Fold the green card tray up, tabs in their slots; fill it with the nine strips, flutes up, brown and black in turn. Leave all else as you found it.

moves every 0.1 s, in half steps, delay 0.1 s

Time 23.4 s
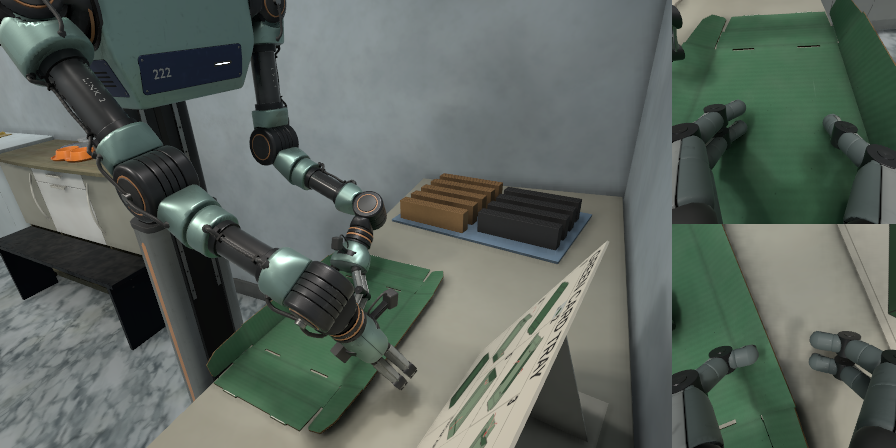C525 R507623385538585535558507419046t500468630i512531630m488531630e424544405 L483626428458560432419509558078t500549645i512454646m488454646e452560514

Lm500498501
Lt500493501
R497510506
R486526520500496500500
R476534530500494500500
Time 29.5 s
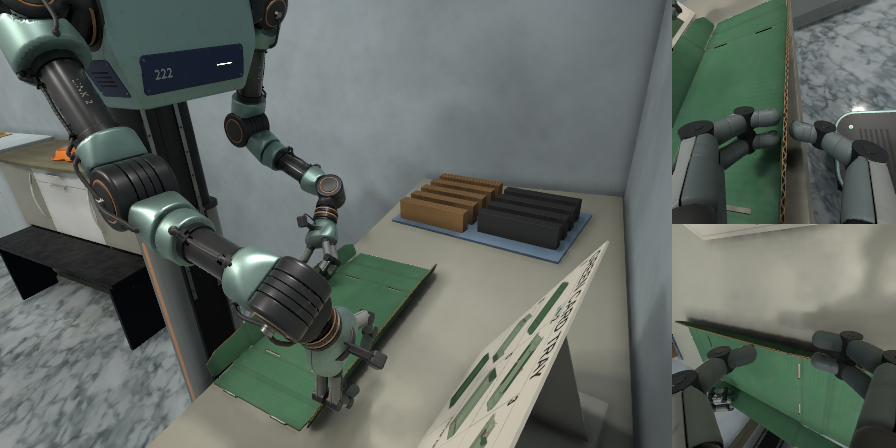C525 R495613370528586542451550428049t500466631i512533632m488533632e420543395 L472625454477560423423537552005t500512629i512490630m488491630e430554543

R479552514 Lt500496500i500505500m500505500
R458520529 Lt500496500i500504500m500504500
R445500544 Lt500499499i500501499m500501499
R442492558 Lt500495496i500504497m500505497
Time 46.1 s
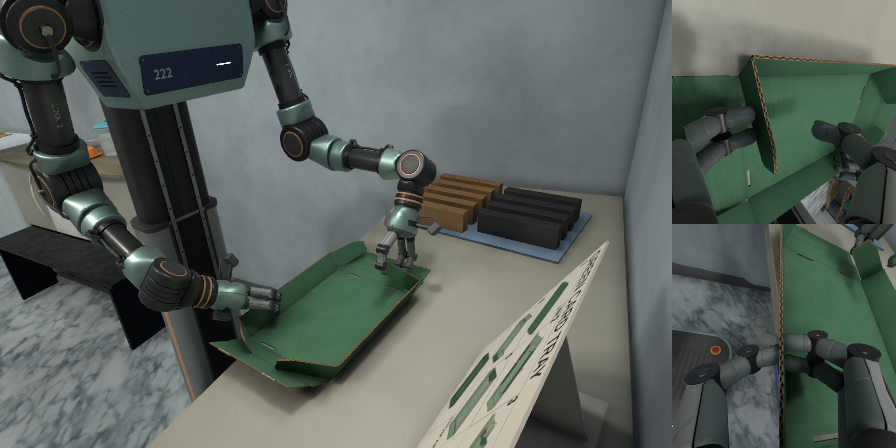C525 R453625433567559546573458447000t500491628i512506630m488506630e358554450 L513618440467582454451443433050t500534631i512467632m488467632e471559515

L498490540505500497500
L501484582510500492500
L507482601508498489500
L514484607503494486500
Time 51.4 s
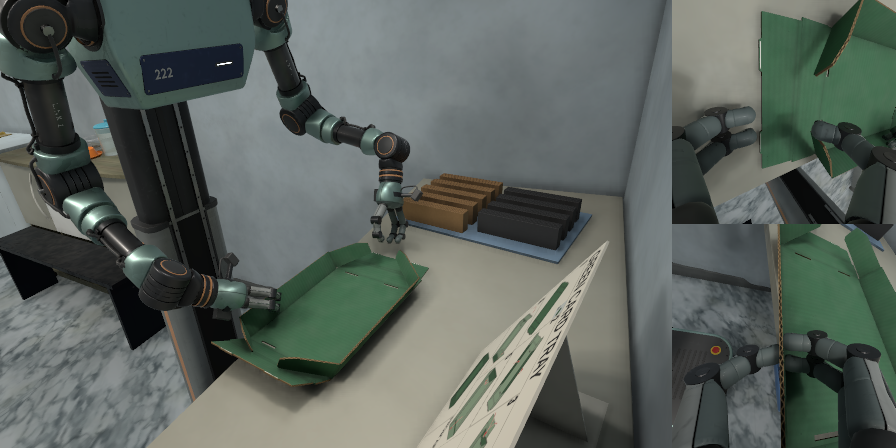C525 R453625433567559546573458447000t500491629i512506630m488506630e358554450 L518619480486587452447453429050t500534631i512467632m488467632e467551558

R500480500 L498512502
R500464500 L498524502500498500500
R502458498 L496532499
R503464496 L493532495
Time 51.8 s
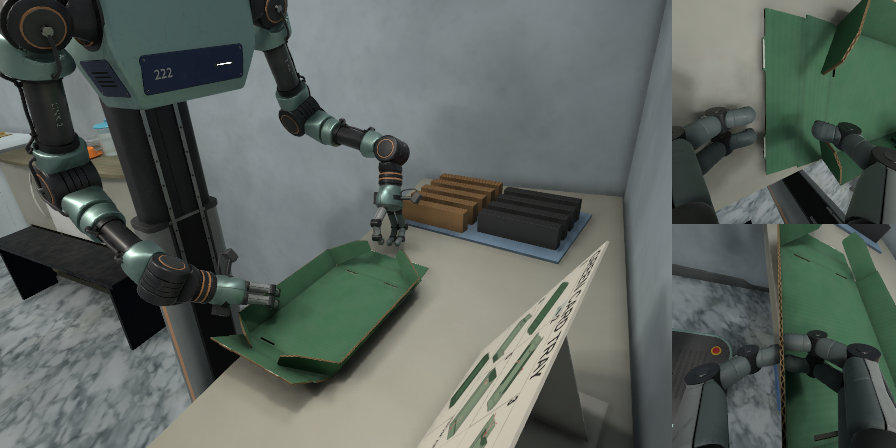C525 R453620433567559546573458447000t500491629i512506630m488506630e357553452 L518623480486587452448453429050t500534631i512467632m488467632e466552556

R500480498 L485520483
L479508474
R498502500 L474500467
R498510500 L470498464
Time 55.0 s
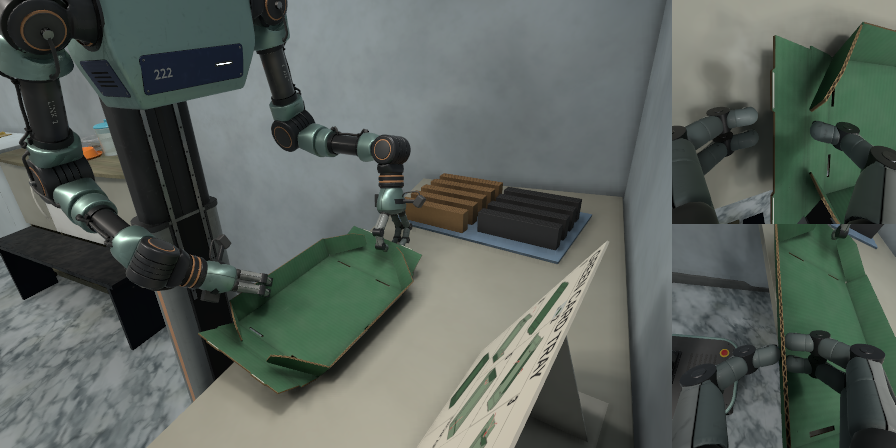C525 R449615433566561544572465440004t500487629i512508630m488508629e353551454 L519619472493594467444469423046t500532630i512469631m488469630e462558541

R500476467518526526500t500491500i500511501m500511501
R500478469518526524500t500499499i500503500m500504500
R499478471516526523500t500491501i500510500m500511500
R497476471516526523500t500499500i500502500m500503500
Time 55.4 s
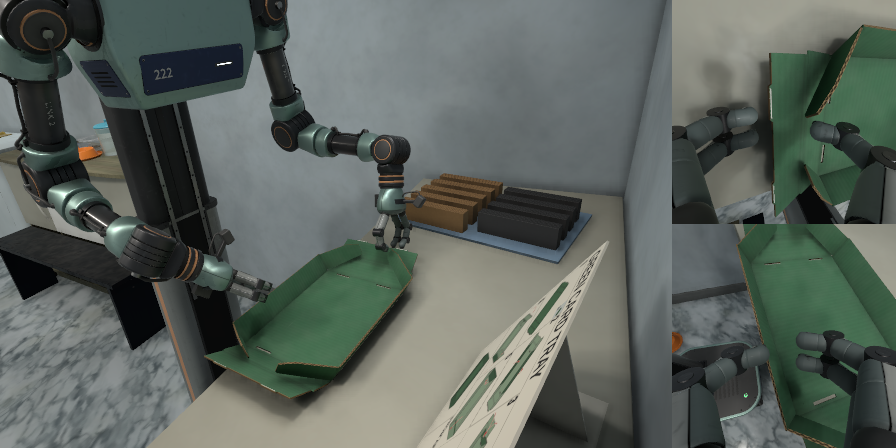C525 R449610426562567539562488422025t500477629i512520631m488520630e352552450 L519619471493594467444469423046t500532630i512469631m488469630e462558541

R497476471518526524500t500494501i500507500m500507500
R497476471518524524500t500499500i500502500m500502500
R498476469518526524500t500496500i500505500m500505500
R500478469516526523500t500498500i500503500m500502500
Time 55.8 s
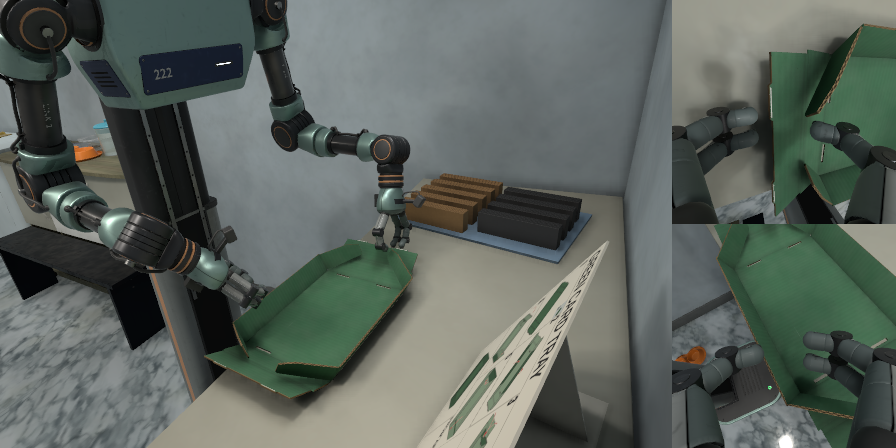C525 R449605419557573537547508412036t500472630i512526631m488526631e352554444 L519619471493594467444469423046t500532630i512469631m488469630e462558541

R500482465516528523500t500497500i500503500m500503500
R501488464514528523500
R503498462510530522500t500499500
R506506458508532522500t500499500i500501500m500501500
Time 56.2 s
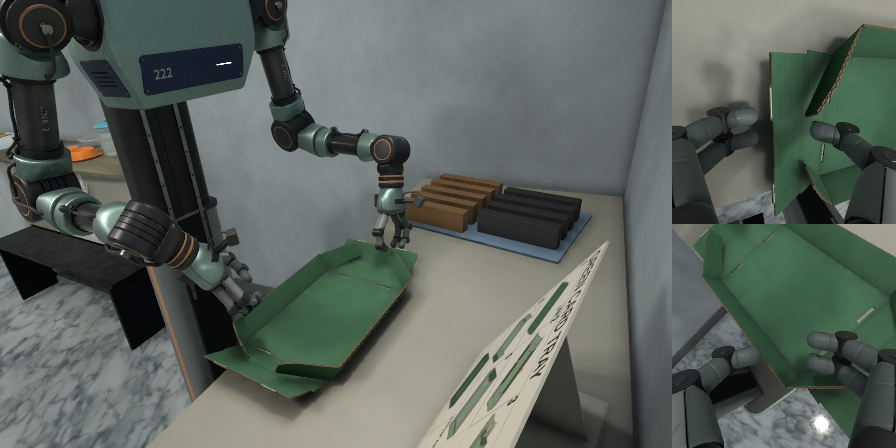C525 R449602412552578534526524406042t500470630i512529631m488529631e355556437 L519619471493594467444469423046t500532630i512469631m488469630e462558541

R506510458506532520500
R506510458506532520500
R506510458506532520500
R506510456506534520500i500501500m500501500
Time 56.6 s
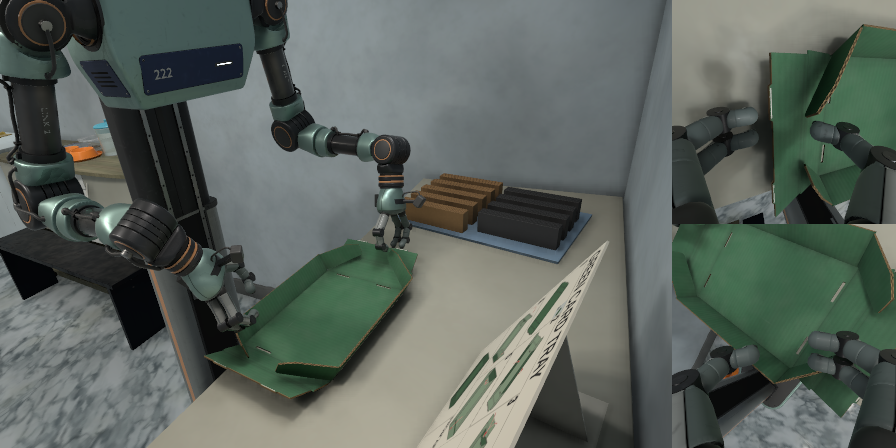C525 R451605403547584527500531405043t500469630i512529631m488530631e359557432 L519619471493594467444469423046t500532630i512469631m488469630e462558541

R507508454506534522500
R506508456506532522500
R506508458506532520500
R506510458506532520500t500499500i500501500
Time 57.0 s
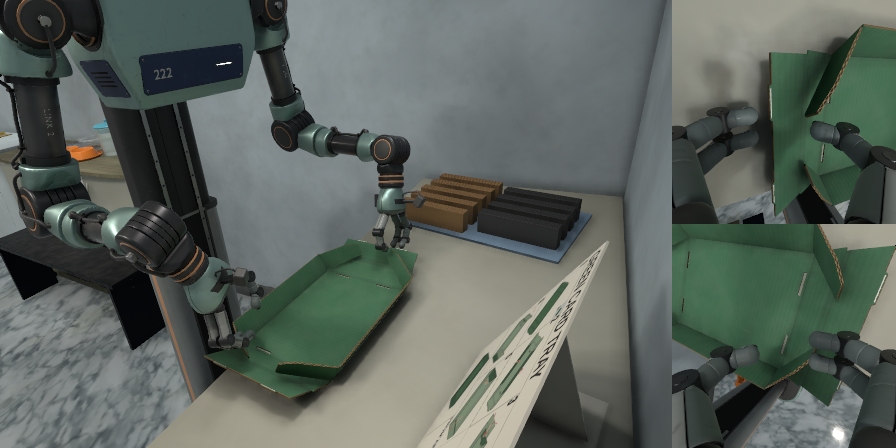C525 R452607393540589521473534410044t500469630i512530631m488530631e365559427 L519619471493594467444469423046t500532630i512469631m488469630e462558541

R506510456506532520500
R506516458505532519500
R501544462503526515500
R495568473502514509500
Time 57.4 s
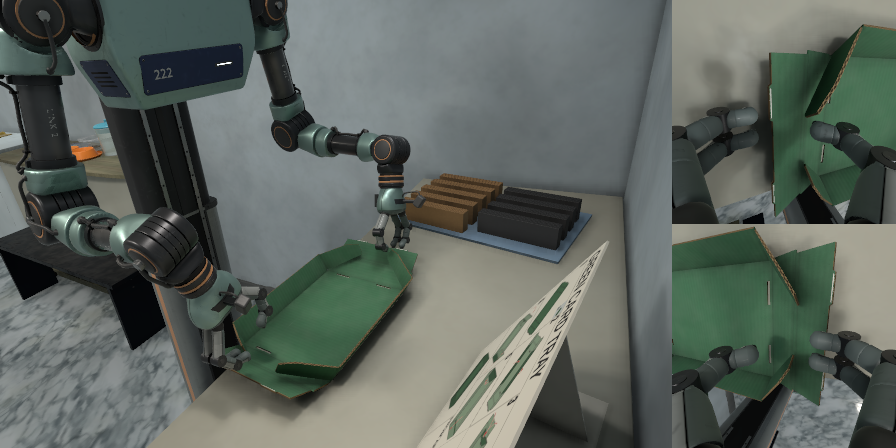C525 R453610385532593518451532419045t500468630i512531631m488530631e370560422 L519619471493594467444469423046t500532630i512469631m488469630e462558541

R493554482501506504500
R495522495
hold
hold
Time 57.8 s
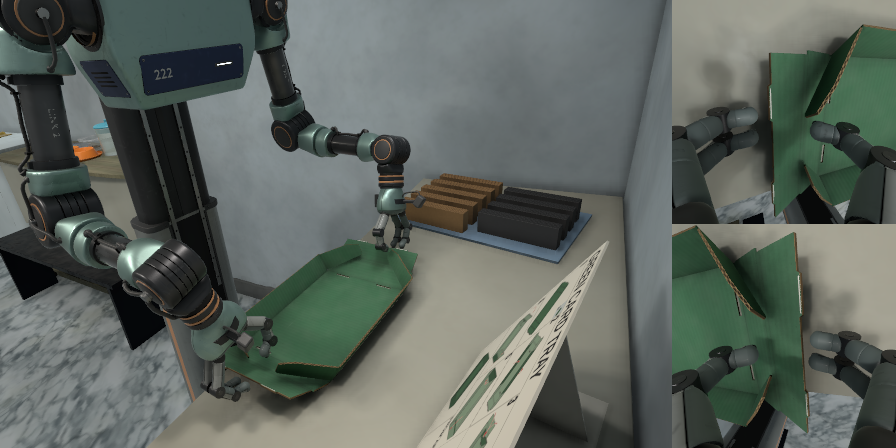C525 R453620381529594517444531423045t500468630i512531631m488530631e373560420 L519619471493594467444469423046t500532630i512469631m488469630e462558541

hold
hold
R505512495500494500500t500502500i500498500m500499500 L484516507500494500500i500501499m500501500
R508524489500490500500t500506500i500496500m500496500 L469530512500490500500t500496499i500505498m500504499
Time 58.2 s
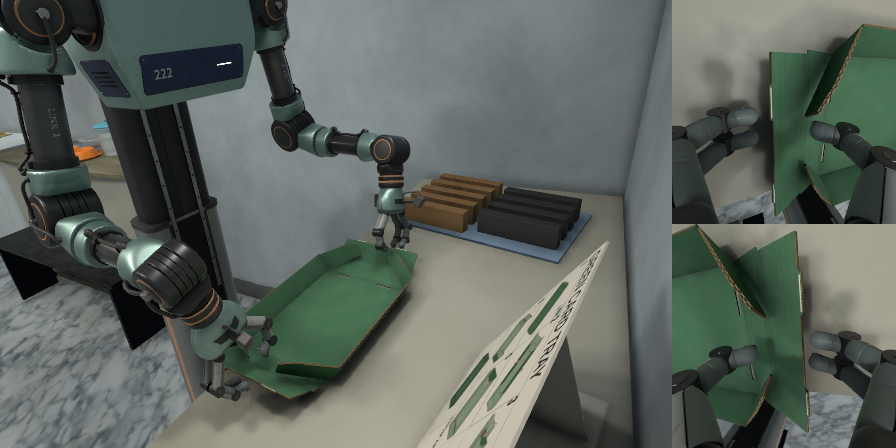C525 R453620381529594517444531423045t500468630i512531631m488530631e373560420 L519619471493594467444469423046t500532630i512469631m488469630e461558542

R509520496500492500500i500495500m500495500 L470528507500492500500t500496500i500505500m500505500
R505510505t500505500i500495500m500495500 L485512495t500494500m500505500
R505504507t500503500i500495500m500495500 L493504495t500495500i500504501m500504501
R502506502498498500500t500502500 L498506500i500504500m500504500
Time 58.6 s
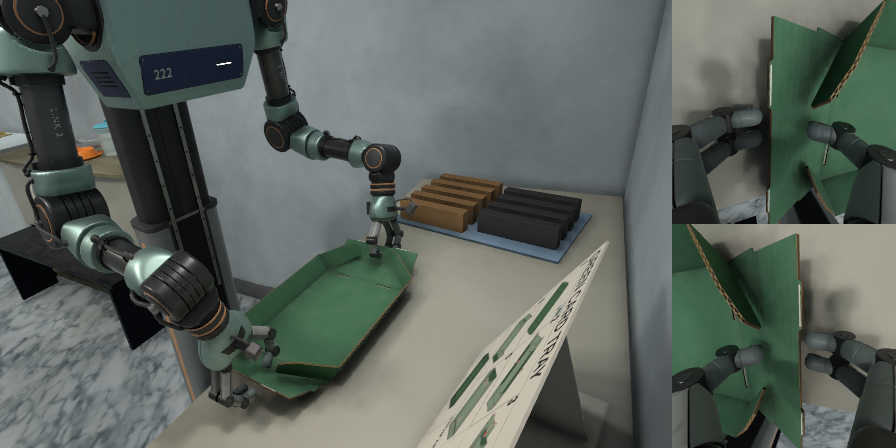C525 R455624380528594518448531421034t500474630i512525631m488525631e376560419 L514625472495594467448469421037t500527629i512474630m488474630e457558541

R496512497493494497500t500499499i500499499m500499499 L501512504501506492500t500498500m500503500
R495518493487488495500t500504497i500495498m500495498 L505518505501512486500t500500499
R495520493481484492500t500500499i500499500m500499500 L503518507500516480500t500497499i500504499m500504499
R497520495477480492500t500502500i500498500m500498500 L501518504501520476500t500498499i500503499m500502499
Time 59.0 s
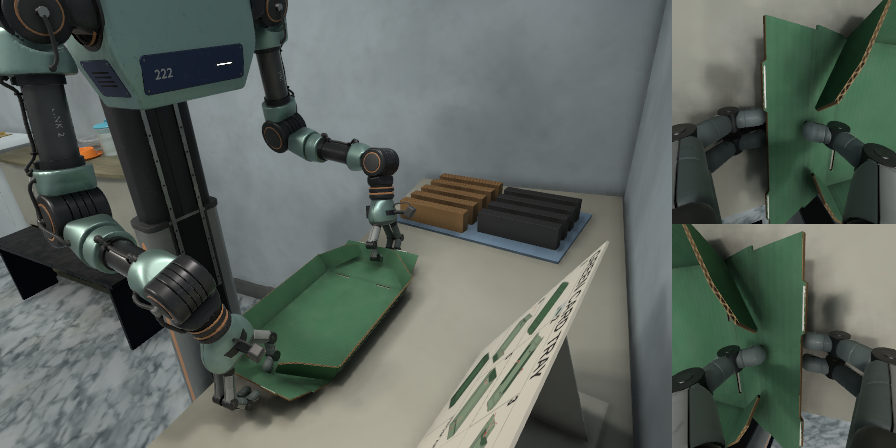C525 R455627379529595514453527416028t500476628i512521630m488521629e375560421 L515628472499594467442473424031t500525629i512477630m488477630e454558541

R496518497475478491500t500500502i500501501m500502501 L502514502503522472500m500503499
R498514500473476493500i500501500 L502512500505522472500t500497500i500503499
R500508500471476492500 L500508500505524472500m500502500
R502506500471476494500 L500504500506526471500
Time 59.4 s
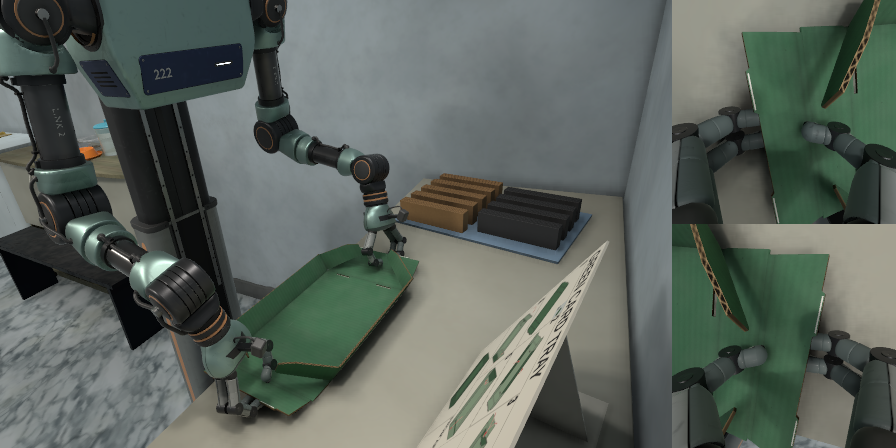C525 R455630379534594502469513406029t500476629i512524632m488521629e373560427 L516630472512594468427486433028t500524628i512477631m488480629e448558540

R502504500471474494500m500502502 L500504500508526469500t500497500
R500502500470474496500t500501502i500497498m500502502 L500502500510526471500t500498500i500503498m500499500
R502502502470474498500i500495498 L500504500511526472500t500498501m500498501
R502504502469474500500t500502501i500496498m500498499 L500504500511526472500t500497501i500505498m500500501
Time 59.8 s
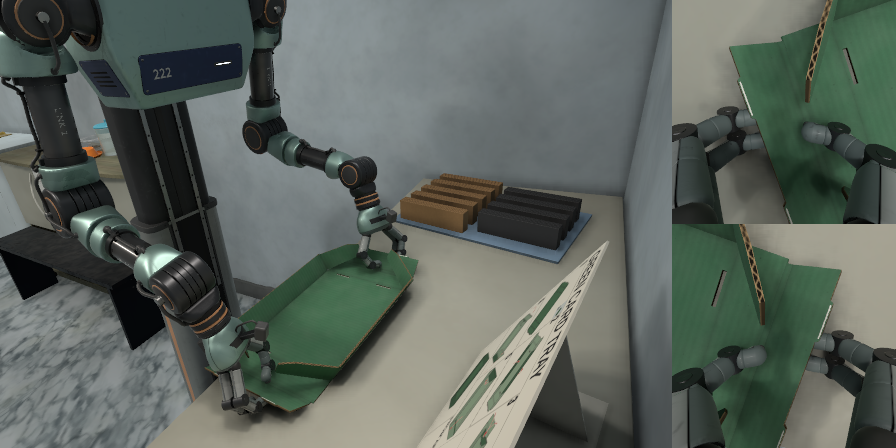C525 R456629379539592490486495401032t500475628i512526632m488523631e372560434 L516629471525592468415505447030t500525627i512476632m488481630e441558538

R501506504471476501500t500507498i500492496m500494497 L498504500513524474500t500493500i500510497m500504499
R500508508473478501500t500512496i500487494m500490495 L494506497513522476500t500492499i500511496m500505498
R500510512482484501500t500514494i500485493m500489495 L491510496509516483500m500505498
R500510512t500513496 L489512496t500492499i500511496
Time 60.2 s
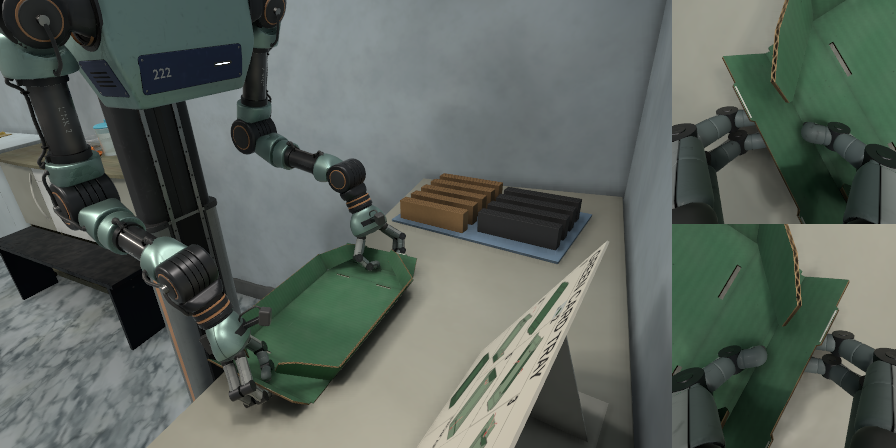C525 R457629380542589480500478403025t500478627i512526631m488516628e372559441 L516629470536588470411522460026t500523627i512476631m488484629e434557535

R499508514t500510497m500497499 L487512495i500512495m500502499
R499506514t500509498i500485494m500497500 L485512493
R500506510t500508498i500484494m500497500 Li500513494m500502499
R499504506500500500500t500505499i500488496m500498500 L494504499500500502500t500498501i500511496
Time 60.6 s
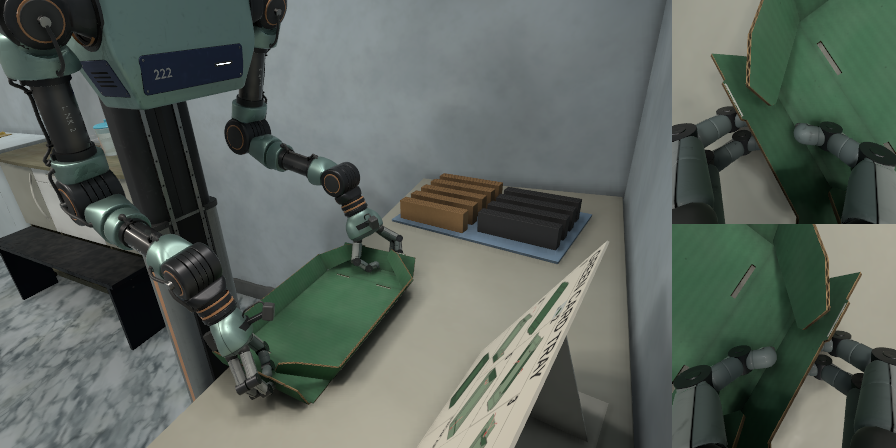C525 R457629382542588479502476403013t500486625i512522630m488510626e372559443 L514630469537588470411524462018t500516625i512476631m488486628e432556533

R499492496511506496500t500500499i500497499m500501500 L502494502492494509500t500501500i500503499m500501500
R500478490524514492500t500499500i500499500m500501500 L509480504484488519500i500500501m500499501
R502460490532516490500t500498500i500502500m500502500 L508460501477484524500t500503501i500497501m500497501
R501450496534518490500t500497500i500503500m500503500 L504448501477482526500t500503501i500496500m500496500
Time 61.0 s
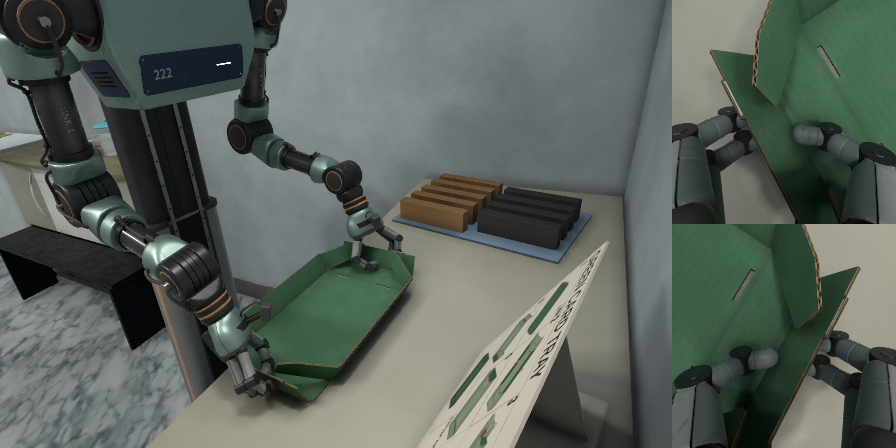C525 R457628382543589484496484401013t500485625i512522630m488510626e371559440 L514628469532589467411516457018t500517625i512477631m488487628e435557536

R498444500533518488500t500496501i500505500m500505500 L500444502477482526500t500503500i500495500m500495500
R496442499533518488500t500495501i500505500m500506501 L499442506475482526500t500502500
R492448490535518488500m500504500 L504448513475482526500
R485458481535518488500t500498500i500501500 L510460520475482526500
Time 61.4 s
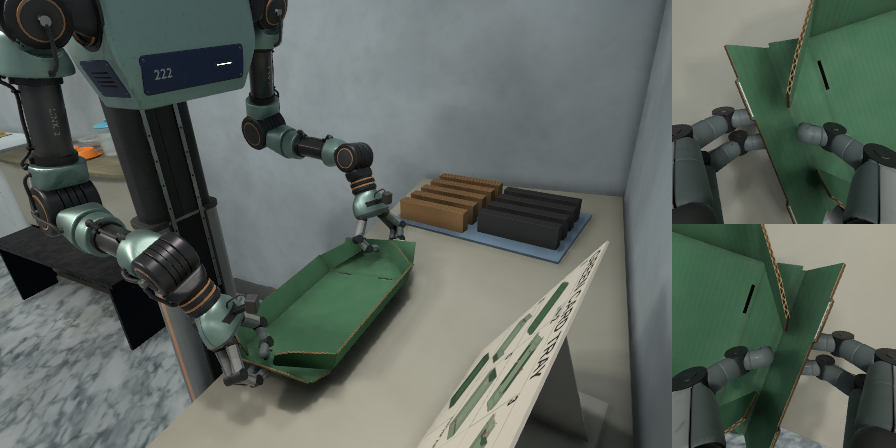C525 R457616381550586501482512402023t500481626i512527630m488515626e363559427 L514616469520586454418488444027t500521626i512472632m488482628e445555550

R479478470535518488500i500497500 L519480530474482528500
R478496467533516488500t500498501i500497500m500505502 L522496535477484526500t500501501i500502500m500496501
R484504477520512492500t500496502i500498500m500507503 L516502525485490515500t500503502i500503499m500495501
Rt500496502m500507503 L506500509t500504503m500495502
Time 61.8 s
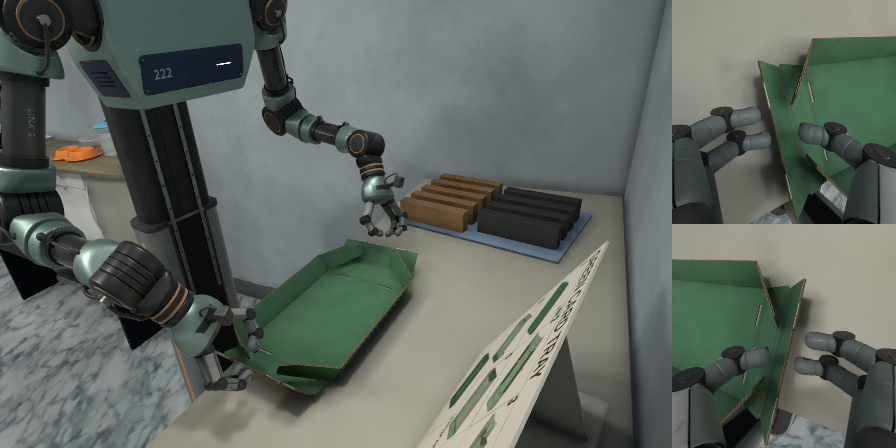C525 R453612376558580514472536411026t500479627i512525630m488518627e355555413 L518612475511581442430464438029t500521626i512472632m488479629e457548564

Rt500496502m500505502 Lt500504502
Rm500503502 Lt500503502
R498500500t500496501i500503500m500505501 L500500502t500504501i500498500m500496501
R493502484500502502500m500504501 L510502514502496498500
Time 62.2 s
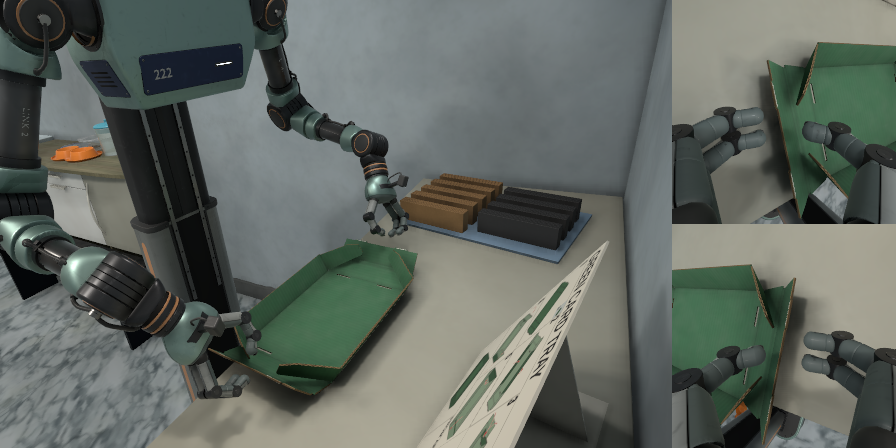C525 R453612375559580514471537412033t500474629i512525630m488524630e355555413 L518612475510580441430463438034t500526629i512474631m488476630e458548565

R487506471500504502500t500497500 L519506526507494495500t500504500i500497499m500496500
R485508471500506502500t500496500i500504500m500504500 L521512530507494493500t500504500i500497500m500496500
R484510475498506500500i500503500m500503500 L519516530507494493500
R483510481498506500500t500495502i500505502m500505502 L515520529507492493500t500504502i500495502m500495502
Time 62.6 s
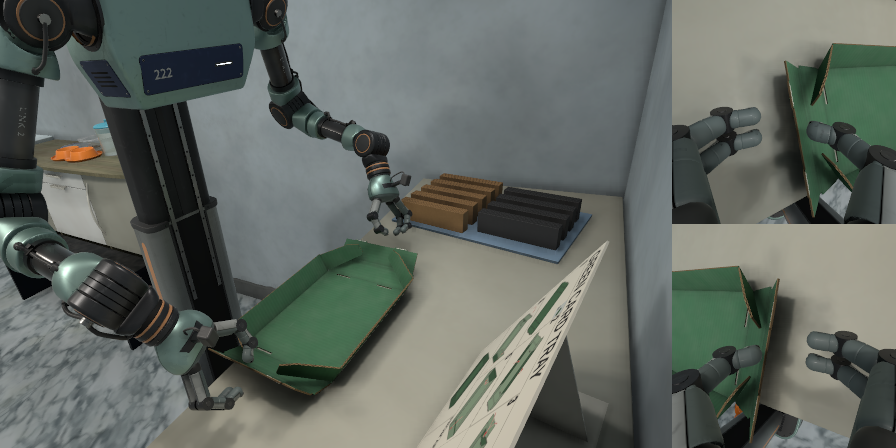C525 R451613371558581513468536412041t500471629i512529630m488528630e354554410 L522614479514581444431467435041t500530629i512471630m488471631e459547567

R483512484498506502500t500497501i500503501m500503501 L513522529507492493500t500503501i500497501m500497501
R484518487498508502500t500495504i500505505m500505505 L508522524507494495500t500505505i500495505m500495505
R487524491498508502500t500497504i500505506m500505506 L505522519507494495500i500495506m500495506
R489526494500506502500t500495507i500505506m500505506 L502522513507492493500t500505507i500495507m500495507
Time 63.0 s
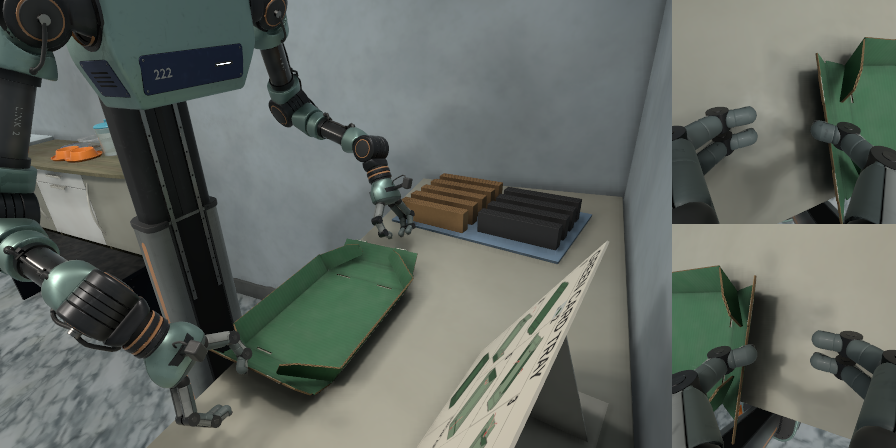C525 R448617366558581508463535414053t500465632i512535634m488534634e352553409 L525619485521584449434474430053t500535633i512466634m488466634e458547567

R491524496500506502500t500498503 L498520510505494493500t500503503i500497503m500497503
R492518499t500495507i500504506m500504506 L497516507503496496500t500505506i500496505m500496505
R495514503t500499501i500500501m500501501 L495512503t500501501i500500501m500500501
R506508513503500496500 L490508488497500504500i500501500m500501500
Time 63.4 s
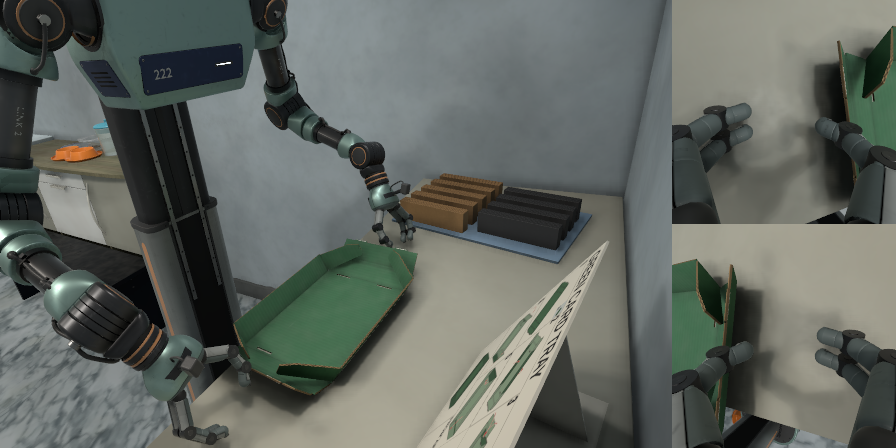C525 R446622366557582506460534415063t500460639i512540641m488540641e353553410 L525623487525585453436478426064t500541639i512460641m488460641e455548565

R518504526509500496500t500503495i500495495m500496495 L483504470490500508500t500496495i500504495m500504495
R523500531516500493500t500504497i500499501m500498501 L480502464483500513500t500495497i500501501m500501501
R522498533520500490500t500507497i500496501m500496501 L478500463478500518500t500493497i500504501m500504501
R524498533525500488500t500512496i500492500m500491500 L478496463476500522500t500489497i500509501m500509501
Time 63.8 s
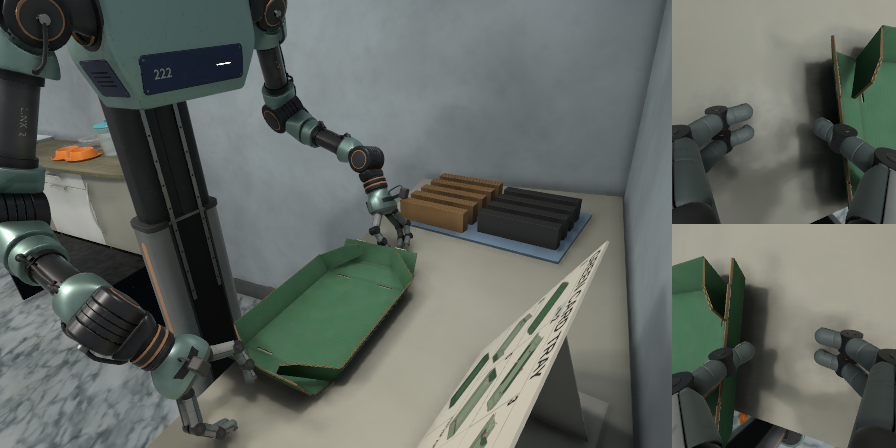C525 R450623370561578512462542418055t500465635i512537639m488537639e356554412 L522624482520582446438468429054t500534635i512463639m488463639e455550562

R524494533527500489500t500511495i500490498m500490498 L478492463473500523500t500490497i500511499m500511499
R523492531527500487500t500511496i500489498m500489498 L480490464473500525500t500491497i500511498m500511498
R521492528525500488500i500492498m500492498 L480488466475500524500t500495498i500508497m500508497
R515494519516500493500t500504499i500494498m500494498 L486492477483500515500
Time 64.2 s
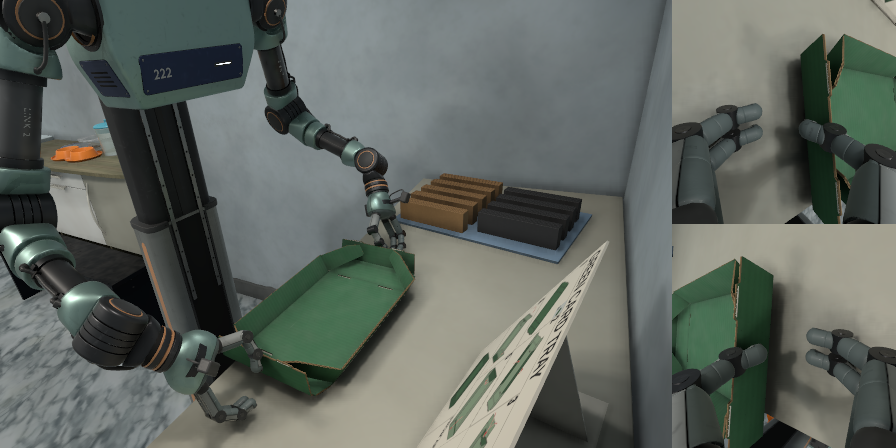C525 R454621377568569527467561428030t500479629i512526638m488526638e359555411 L517622474506572431445445437029t500520630i512474639m488474638e457550561

R507496507507500497500t500489502i500504493m500504493 L494496491t500512501i500495493m500495493
Rt500485502i500508494m500508494 L498500498t500517501i500492494m500492494
R500502502t500484502 Lt500517500
Rt500489500 Lt500512500i500496498
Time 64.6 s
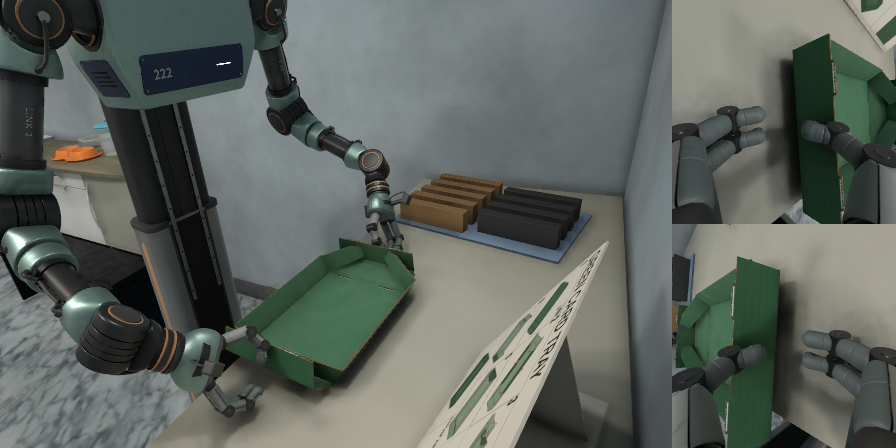C525 R456620379569566530468565431041t500469631i512528631m488528631e359556411 L516621472503569427448439440042t500531630i512472632m488472632e458551561

hold
hold
Rt500500499 Lt500500499
Rt500502499 Lt500498499
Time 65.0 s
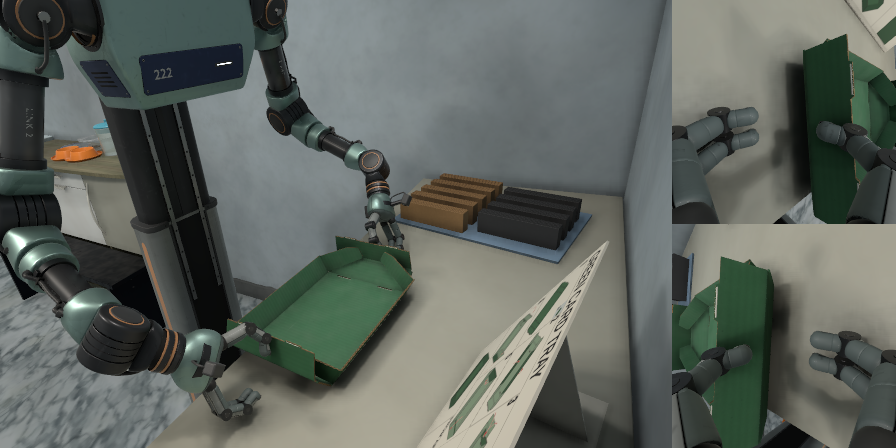C525 R456620379569566530468565431052t500462630i512531631m488531631e359556411 L516621472503569427448439440052t500539630i512470631m488469631e457551561

Rt500503499 Lt500497499
Rt500503499 Lt500496500
Rt500504500 Lt500496501
Lt500496501
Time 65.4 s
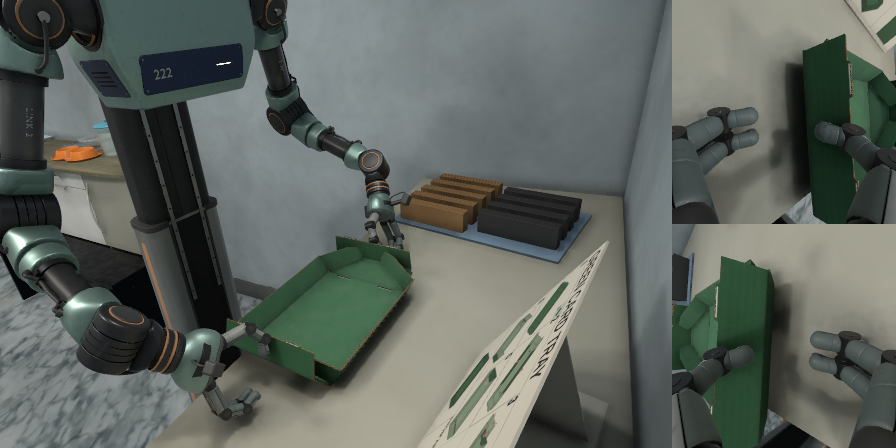C525 R456620379569566530468565431049t500465629i512531631m488531631e359556411 L516621472503569427448439440049t500535629i512469631m488469631e457551561

Rt500503501 Lt500497501
Rt500502501
Rt500502501 Lt500499501
R503496505507500497500t500499501i500499500m500499500 L494496491495500505500t500497500m500501499
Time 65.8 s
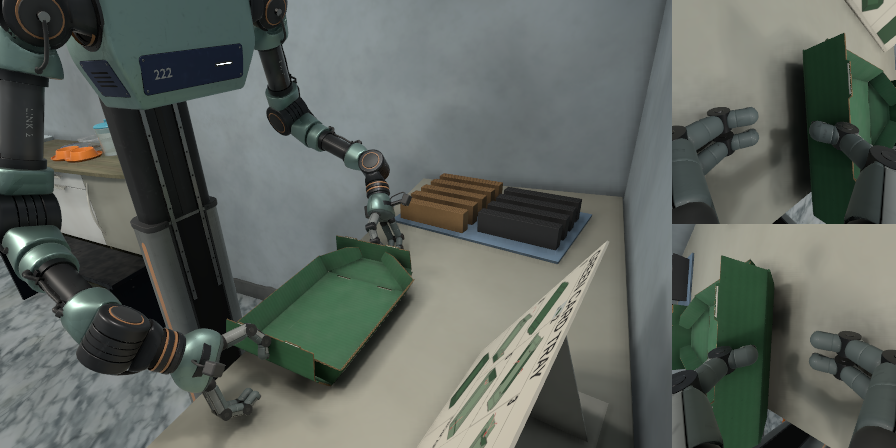C525 R456620379569566530468565431046t500468630i512531631m488531631e359556411 L516621472503569427448439440045t500531630i512469631m488469631e457551561

R510492512518500491500t500504499i500495499m500495499 L487490473483500515500t500496499i500502500m500503499
R517488519527500489500t500507497i500492498m500492498 L480486464473500523500t500493497i500505498m500506498
R518488524529500487500t500512495i500488496m500488496 L478486465471500525500t500489496i500510497m500509497
R519490530525502488500t500513495i500488496m500488496 L478490467474500521500t500487495i500512496m500512496
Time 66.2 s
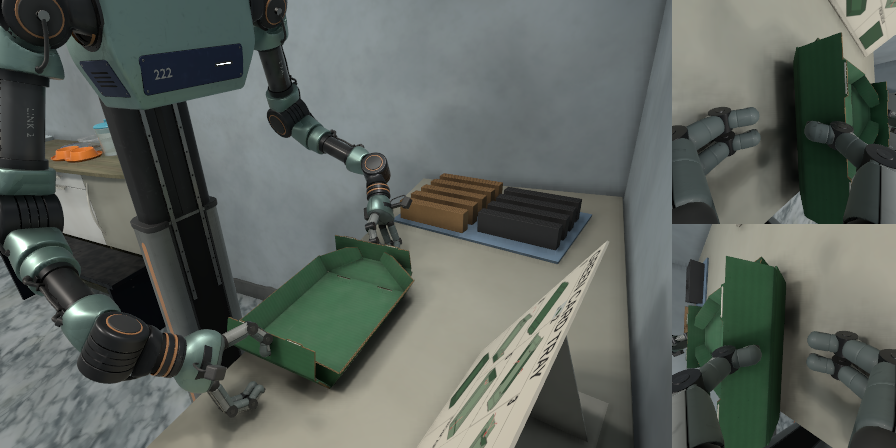C525 R458619382573557539472576441034t500474628i512525629m488525629e363556410 L513619466495558419456426449035t500525628i512473630m488473630e458553557

R520494536518500491500t500508498i500491498 L476494465481500515500t500491497
R523500539509500494500t500492504i500506503m500506503 L474498465490500508500t500510505i500496503m500496503
R523506539500500498500t500488506 L472504464500498502500t500515506
R520508534487504502500t500487506 L476506467506496491500t500516506i500494503m500494503
